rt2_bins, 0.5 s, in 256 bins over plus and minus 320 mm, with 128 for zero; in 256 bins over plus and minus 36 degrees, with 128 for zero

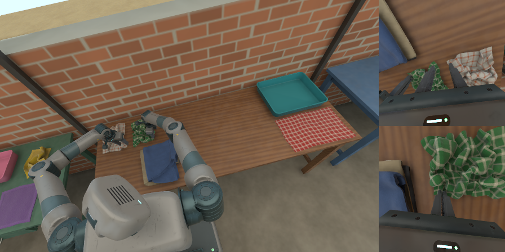R 745 26 15, 1 13 -99, 97 -23 -3, 3. L 692 231 103, 16 -8 -98, 21 98 -5, 46. Base. Camera -53 -218 1198, 56 -4 -83, -23 -97 -11

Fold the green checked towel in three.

0 125 119 137 147 113 143 248 131 118 123 129 132 118 154 128 128 128
